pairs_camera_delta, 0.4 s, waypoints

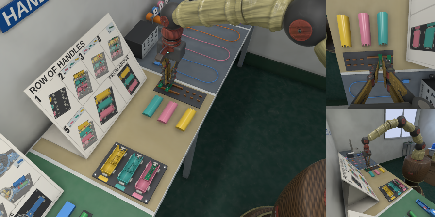R 24 -117 1114, -2 62 79, -89 -37 27, 10. Camera 864, 2 -62 -79

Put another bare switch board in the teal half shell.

position x=+1 y=+2 z=+4
